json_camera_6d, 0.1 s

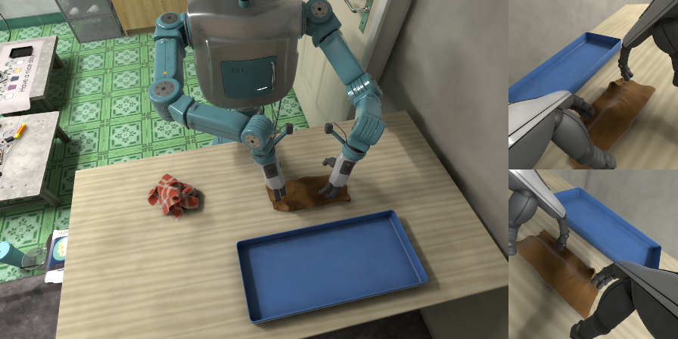R 68 31 939, 9 14 99, 26 95 -16, 78, tips 15 0 124, 21 93 125, 4 94 126. L 219 25 951, -23 15 96, 13 -97 19, 78, tips 15 0 124, 21 -93 126, 4 -93 125. Base. Camera 877, -2 -54 -84
{"right": {"position": [0.068, 0.031, 0.939], "rotation": [0.962, -0.268, -0.049, 0.257, 0.952, -0.163], "gripper": 0.078, "thumb": [0.015, 0.000, 0.124], "index": [0.021, 0.093, 0.125], "middle": [0.004, 0.094, 0.126]}, "left": {"position": [0.219, 0.025, 0.951], "rotation": [-0.964, -0.169, -0.206, 0.131, -0.974, 0.187], "gripper": 0.078, "thumb": [0.015, 0.000, 0.124], "index": [0.021, -0.093, 0.126], "middle": [0.004, -0.093, 0.125]}, "base": [0.000, 0.000, 0.000]}

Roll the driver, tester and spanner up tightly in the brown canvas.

{"right": {"position": [0.076, 0.039, 0.955], "rotation": [0.963, -0.264, -0.057, 0.254, 0.957, -0.141], "gripper": 0.078, "thumb": [0.015, 0.000, 0.124], "index": [0.021, 0.093, 0.125], "middle": [0.004, 0.094, 0.126]}, "left": {"position": [0.223, 0.033, 0.963], "rotation": [-0.961, -0.182, -0.210, 0.146, -0.974, 0.173], "gripper": 0.078, "thumb": [0.015, 0.000, 0.124], "index": [0.021, -0.094, 0.126], "middle": [0.004, -0.093, 0.125]}, "base": [0.000, 0.000, 0.000]}
